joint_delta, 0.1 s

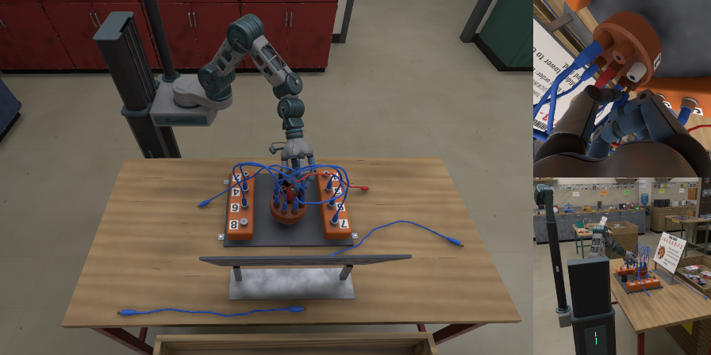R joints 28 7 29 109 33 1 -62, 521 -521 167, 14 -76 -64, 98 22 -5, 10, tips 0 -14 159, -15 0 130, 0 15 157, 23 0 97. Torso joints 571. Base. Camera 399 -1142 990, 0 62 -78, 100 0 0

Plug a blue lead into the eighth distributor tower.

R501500509496499500501490t500514493i498500498m500484491r501500502 B500500500
